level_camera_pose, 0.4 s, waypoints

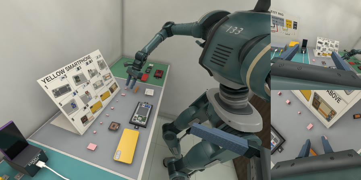R -13 498 756, -32 91 -26, -63 0 78, 38. L 82 177 88, -84 7 54, 54 -5 84, 110. Base. Camera 546, 3 58 82, 100 -6 0
R497625439468591474437500578038 L521544272416507554554495584110 B500500500

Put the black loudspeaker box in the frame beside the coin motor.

R477625460462588472442500581038
